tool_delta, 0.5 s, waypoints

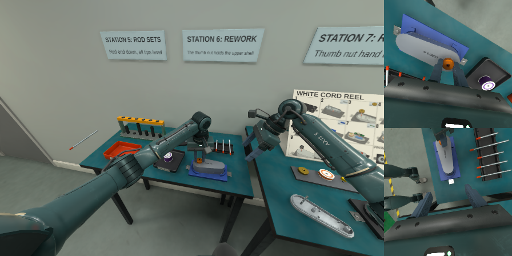R 222 357 383, -43 90 8, 19 0 98, 78. L 35 455 427, 0 100 0, -100 0 -3, 25. Base. Camera 529, 0 55 84, 100 0 0

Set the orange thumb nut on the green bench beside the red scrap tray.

R500500500 L500500500500500371476 B500500500
